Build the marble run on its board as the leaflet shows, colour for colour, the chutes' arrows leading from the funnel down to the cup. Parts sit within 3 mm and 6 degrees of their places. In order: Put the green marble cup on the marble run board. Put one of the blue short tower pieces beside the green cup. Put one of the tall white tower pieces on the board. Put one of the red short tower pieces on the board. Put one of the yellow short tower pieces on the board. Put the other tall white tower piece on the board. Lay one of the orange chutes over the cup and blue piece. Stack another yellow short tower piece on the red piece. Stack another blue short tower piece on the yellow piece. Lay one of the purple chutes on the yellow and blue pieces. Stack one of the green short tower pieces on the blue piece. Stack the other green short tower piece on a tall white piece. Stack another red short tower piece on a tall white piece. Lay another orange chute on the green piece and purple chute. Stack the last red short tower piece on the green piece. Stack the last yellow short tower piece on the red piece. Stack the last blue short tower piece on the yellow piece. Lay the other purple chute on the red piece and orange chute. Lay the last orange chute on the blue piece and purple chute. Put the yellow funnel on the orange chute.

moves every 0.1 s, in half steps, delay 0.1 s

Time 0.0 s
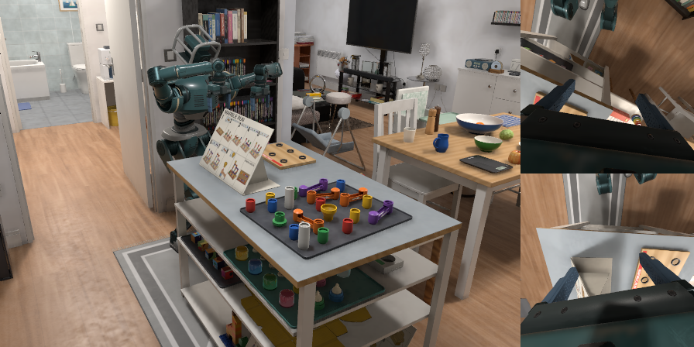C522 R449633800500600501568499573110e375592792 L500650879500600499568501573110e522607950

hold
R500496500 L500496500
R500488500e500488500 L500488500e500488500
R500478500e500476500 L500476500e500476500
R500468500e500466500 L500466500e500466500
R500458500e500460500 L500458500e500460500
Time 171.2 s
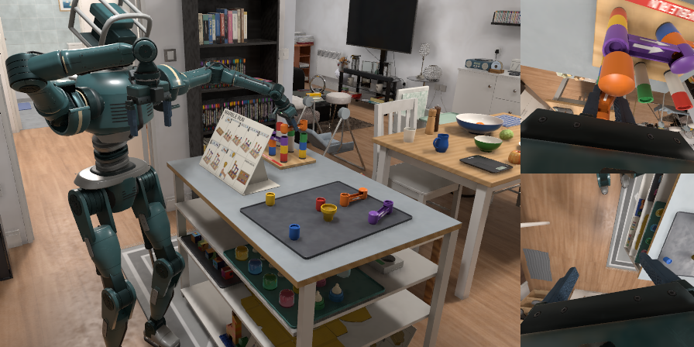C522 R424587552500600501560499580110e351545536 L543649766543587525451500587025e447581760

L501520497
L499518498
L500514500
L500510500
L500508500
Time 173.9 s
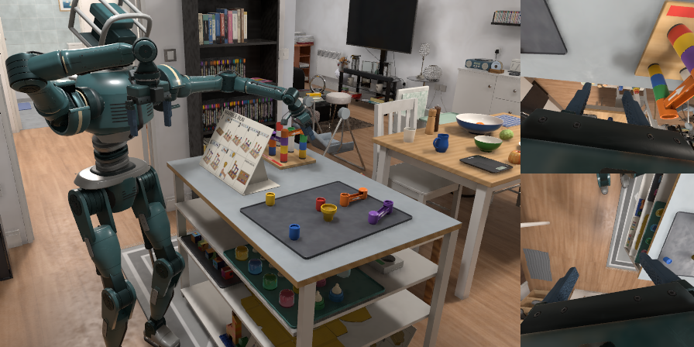C522 R424587552500600501560499580110e351545536 L558647728545588516467500594057e462588748

L531532373500520500500
L526528369499522498500
L517528370499522498500
L511524370499520498500
L503522366500520500500
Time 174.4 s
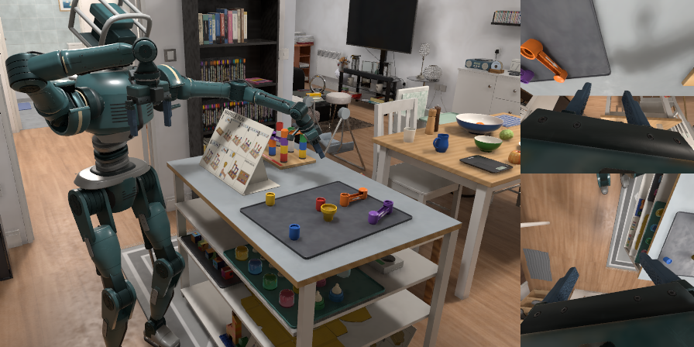C522 R424587552500600501560499580110e351545536 L566655693547588506486500599057e475595730

L496520368500520500500e526510428
L491516366499518498500
L485514368501516496500
L484516370501516497500
L484526379499514498500
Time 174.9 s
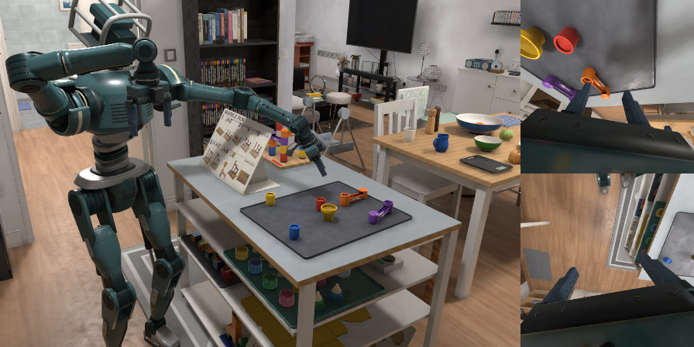C522 R424587552500600501560499580110e351545536 L563661653549587498505500600057e482600704

L487540393499510498500
L489548424499506498500
L495546460
L498532488
L499516498500502500500
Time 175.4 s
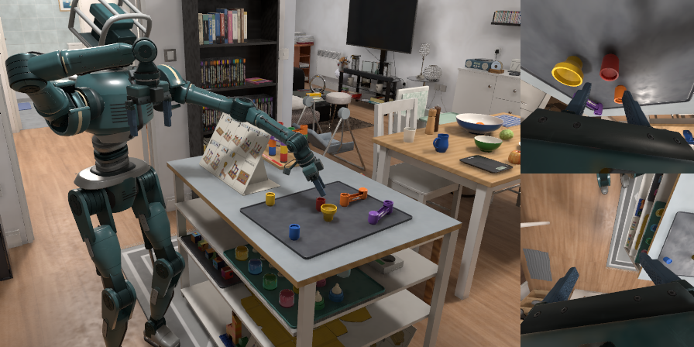C522 R424587552500600501560499580110e351545536 L561672635550587495509500600057e481606689

L500506500
hold
hold
hold
L500518500
L497538499
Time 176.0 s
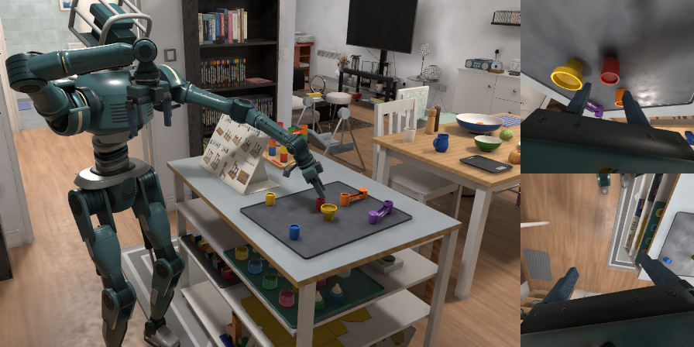C522 R424587552500600501560499580110e351545536 L561673635550587495510500599057e481608688

L497548497
L499548498
L499536498
L498526501
L500512500
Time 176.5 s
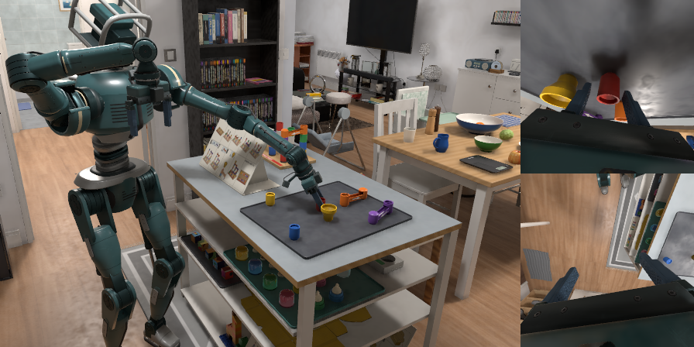C522 R424587552500600501560499580110e351545536 L561684635550587495510500599057e479613683

hold
hold
L500500500500500500468
hold
hold
hold
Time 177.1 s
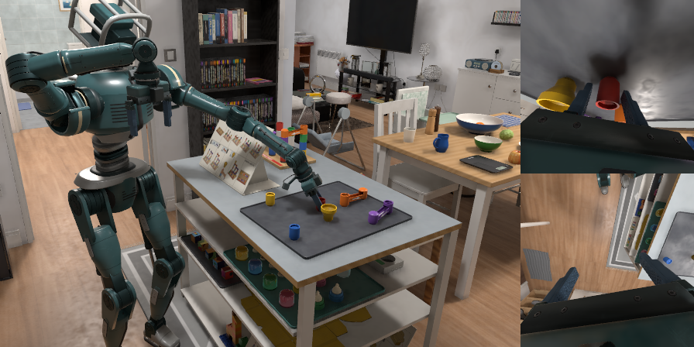C522 R424587552500600501560499580110e351545536 L561685635550587495510500599044e478613682

hold
hold
hold
hold
L500476500e509482514
L501448502500498500500
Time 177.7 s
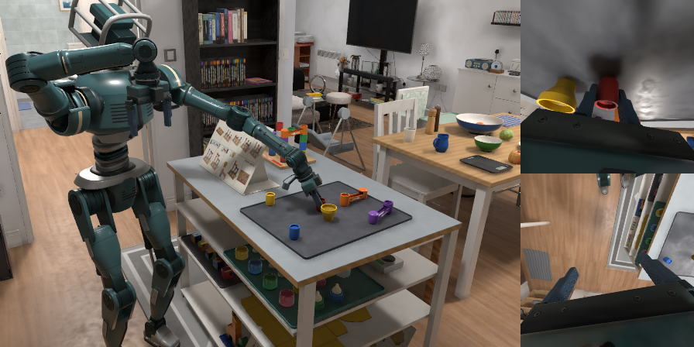C522 R424587552500600501560499580110e351545536 L561683635550587495510500599035e479612684

L501418508499494503500
L499398517499488504500
L499392542499482504500
L500396568497480505500
L500412593498476507500e505454577
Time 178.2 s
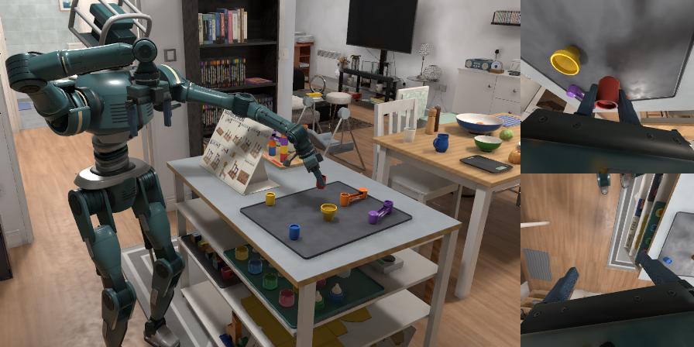C522 R424587552500600501560499580110e351545536 L561660641548588499500501600035e483602694

L499432610499472509500e496458577
L498446619498470507500
L495454624498470507500
L495460628500468506500
L493462629500466506500
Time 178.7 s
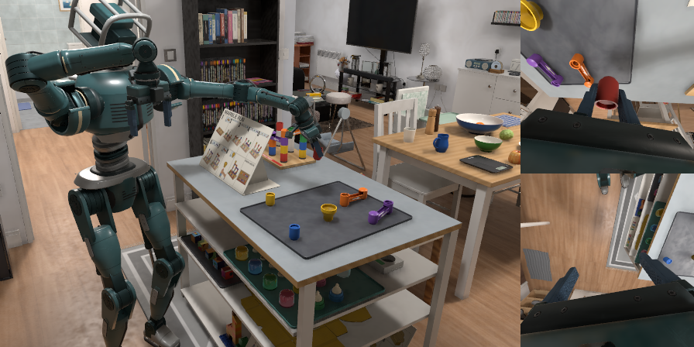C522 R424587552500600501560499580110e351545536 L559642676541591510471502596035e480592719

L490468628501466504500
L488472628501464504500
L487478631503464503500
L486482629503464501500
L483486630504464501500
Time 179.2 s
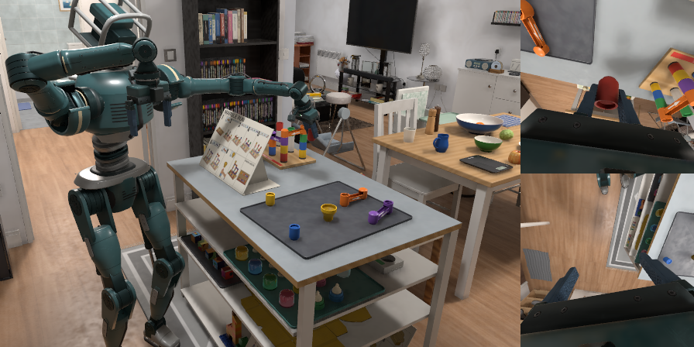C522 R424587552500600501560499580110e351545536 L556635711532592523441500581035e473589735

L481490631504464501500
L479494632504466499500
L479498632506466498500
L478500630506468498500
L478502628505470496500
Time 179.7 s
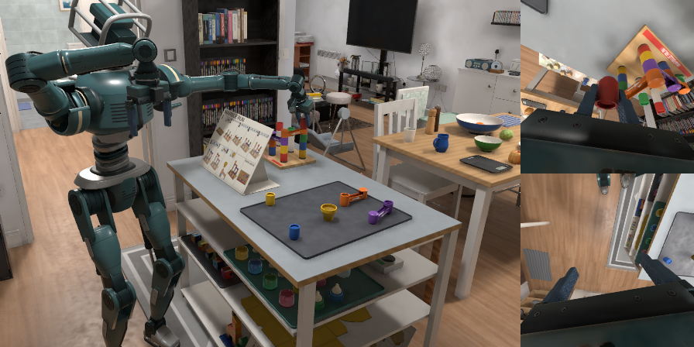C522 R424587552500600501560499580110e351545536 L550634747523590536418498558035e464587746

L478502628507472496500
L476502630507474496500
L478502628505476496500
L479504625504478494500
L481516614504482494500
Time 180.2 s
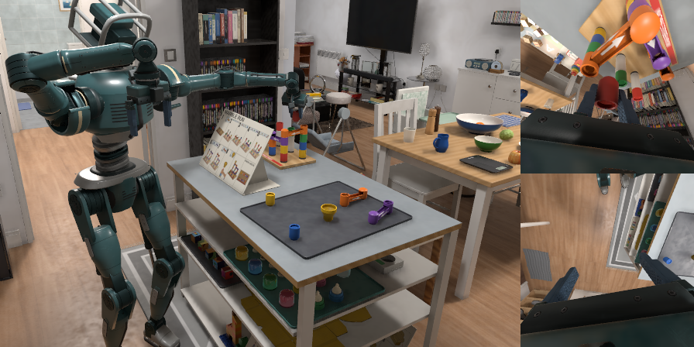C522 R424587552500600501560499580110e351545536 L543635782517588545407499536035e460586751

L482526597505488496500
L489534561504494499500
L496534527
L500522506
L501508502
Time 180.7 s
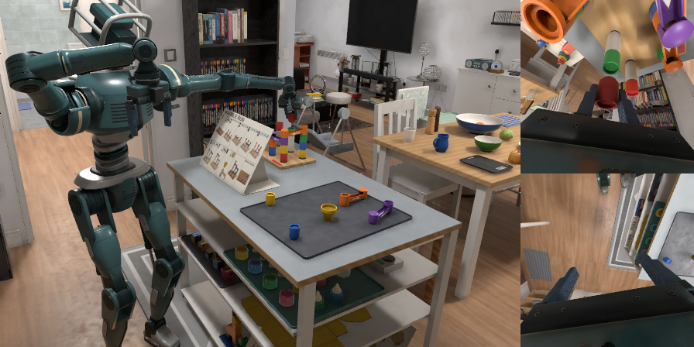C522 R424587552500600501560499580110e351545536 L541643797515586548405500530035e461588749

L500502500
hold
hold
L500500500
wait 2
L498512501
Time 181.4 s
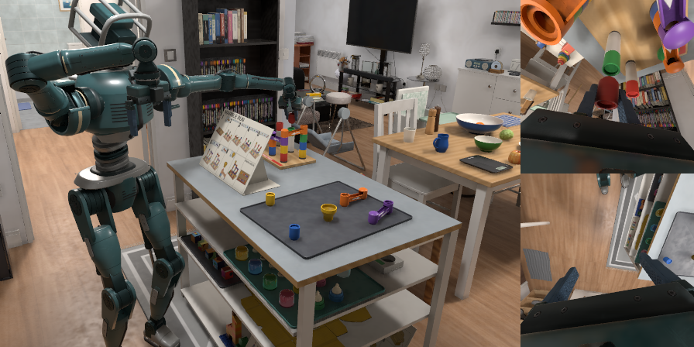C522 R424587552500600501560499580110e351545536 L541643797515586548405500530035e461588749

L496524501
L498528501
L500528500
L500522500
L499518498
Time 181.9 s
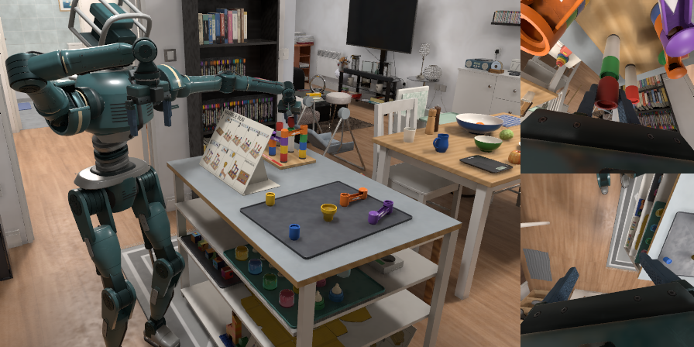C522 R424587552500600501560499580110e351545536 L540650798515586548405500530035e462589748

L499512498
L500506500
hold
hold
hold
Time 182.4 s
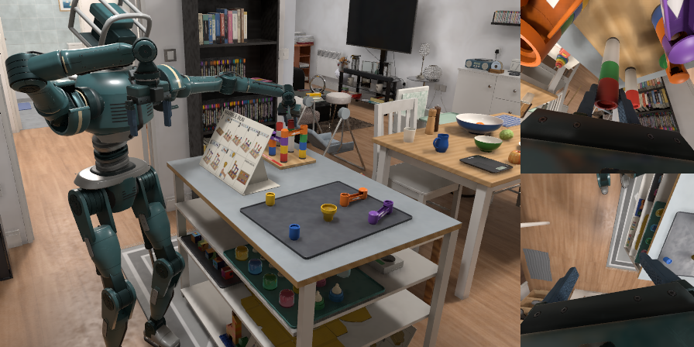C522 R424587552500600501560499580110e351545536 L540652797515586548405500530035e462590748

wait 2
L500502500498500501521
hold
L502500499500500500500
hold
L500500500
hold
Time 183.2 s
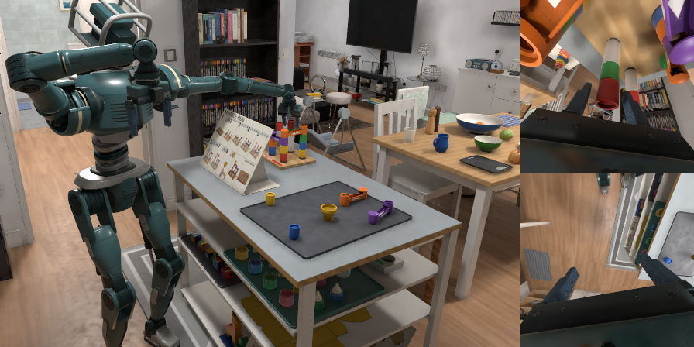C522 R424587552500600501560499580110e351545536 L541652797515587548405500530056e462590748

L500486500
L500462500
L502444482500502500500
L509436451500506500500
L516452416498510501500
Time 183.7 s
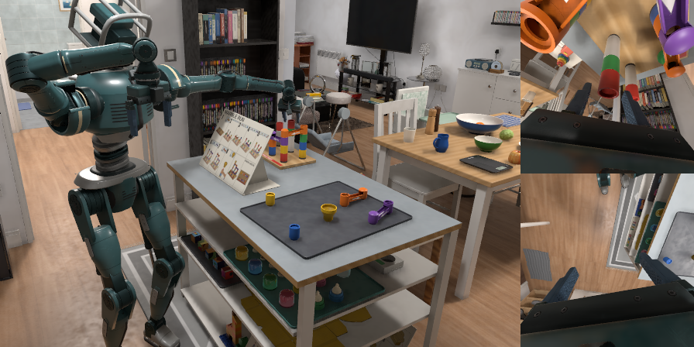C522 R424587552500600501560499580110e351545536 L541643794516587547405500531056e459587751

L520486390498512501500
L523514374498512501500
L524526370499514503500
L524528372499516503500
L524528370498518501500
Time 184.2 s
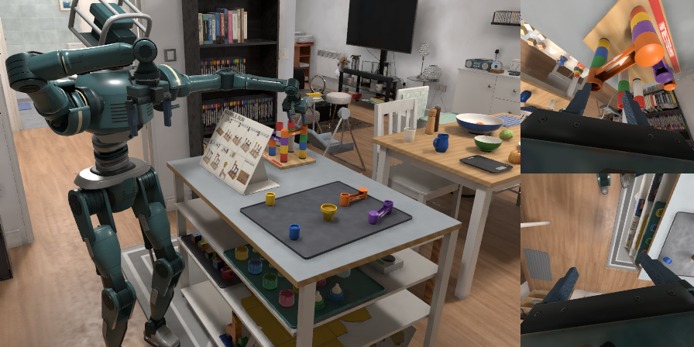C522 R424587552500600501560499580110e351545536 L546641766520587544409500541056e461587749

L522528370498518501500
L520526373498518501500
L519526369498520501500e533514455
L513526369498520501500
L502526368498522501500
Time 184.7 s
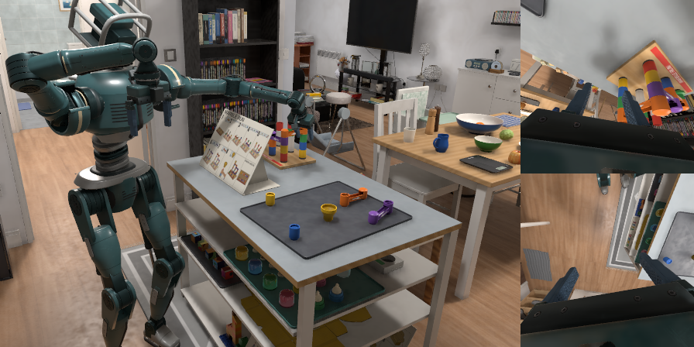C522 R424587552500600501560499580110e351545536 L553649727527588539419500558056e471593736

L492528370500522500500
L481524374499520498500
L468524374499520498500
L455522378500520500500
L441520383500518500500e512514466
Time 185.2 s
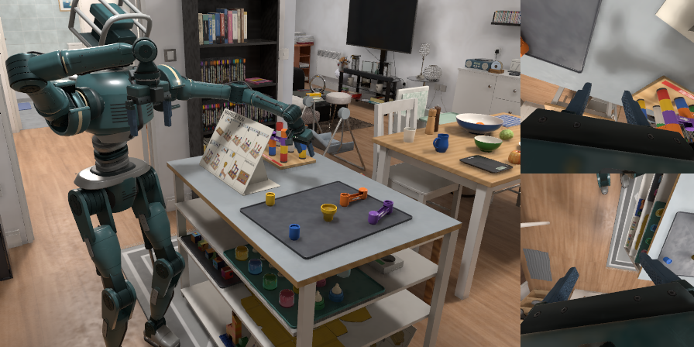C522 R424587552500600501560499580110e351545536 L549655695534588533430500572056e476597728

L430518393499516498500e513506468
L421516398501516497500e509514470
L414516402502516499500e509520463
L411520404500514500500e510522454
L419528411500512500500e508526449
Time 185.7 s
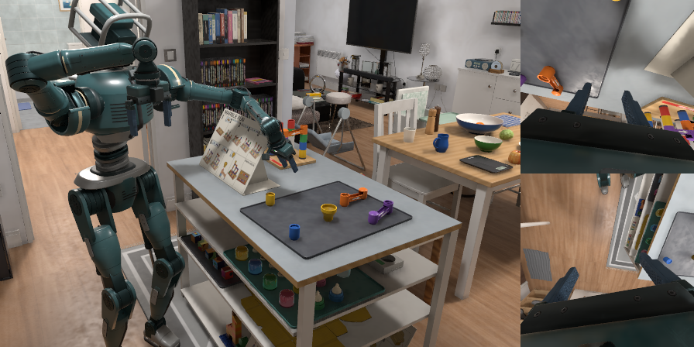C522 R424587552500600501560499580110e351545536 L527661662541587528444500583056e479603716

L430544422502510499500e505532446
L448550446502506499500
L474546473
L490534491
L497518499
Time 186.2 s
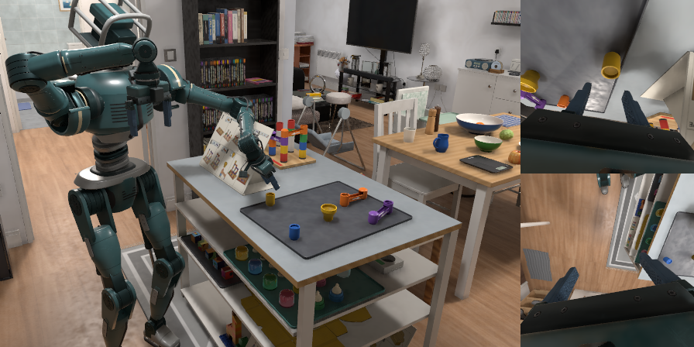C522 R424587552500600501560499580110e351545536 L513672647543586526449500586056e479610706

hold
hold
hold
hold
L499518498
L497536499
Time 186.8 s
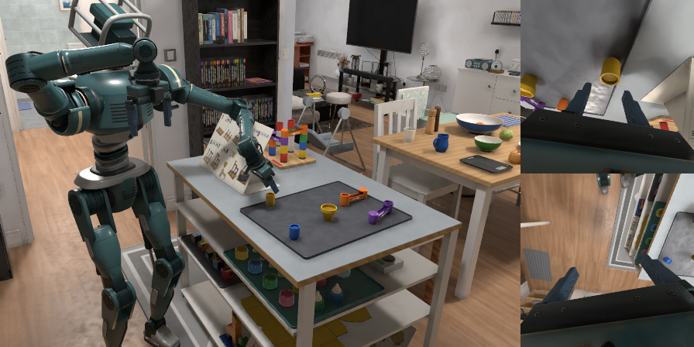C522 R424587552500600501560499580110e351545536 L513673647543586526449500586056e479611705

L496546501
L498544501
L497536499
L499524498
L500510500
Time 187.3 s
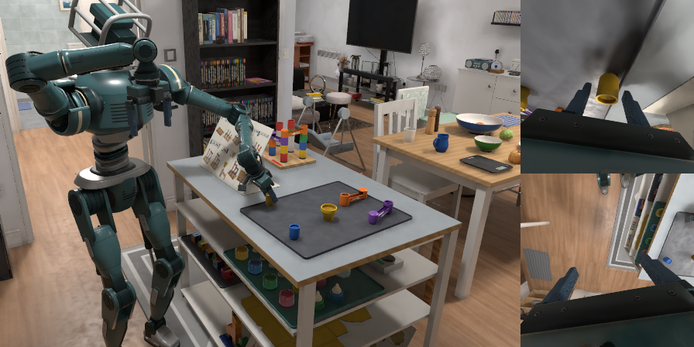C522 R424587552500600501560499580110e351545536 L512684647543586526449500586056e478615704

hold
hold
L500500500500500500468
hold
hold
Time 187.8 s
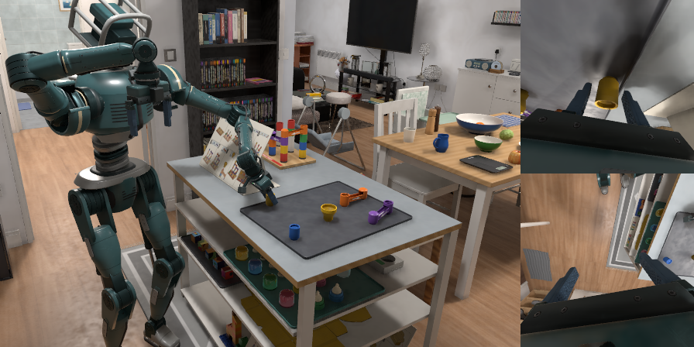C522 R424587552500600501560499580110e351545536 L512685647543586526449500586047e477616704

hold
hold
hold
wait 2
L500476500
L503448501e510472511
